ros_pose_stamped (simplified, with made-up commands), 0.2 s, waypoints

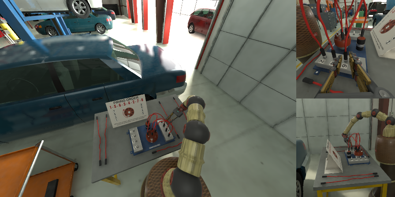R 514 -210 98, -23 87 -43, 97 26 1, 26. Base. Camera 57 159 1014, 66 -22 -72, -32 -95 0
pose: {position: {x: 0.5144, y: -0.2099, z: 0.0980}, orientation: {x: -0.512, y: -0.673, z: -0.328, w: 0.422}}
gripper: {position: 0.0255}
base: {forward: 0.0000, left: 0.0000, turn_left: 0.000}

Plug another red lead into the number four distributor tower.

pose: {position: {x: 0.5371, y: -0.2325, z: 0.1239}, orientation: {x: -0.510, y: -0.704, z: -0.293, w: 0.398}}
base: {forward: -0.0002, left: 0.0007, turn_left: 0.000}
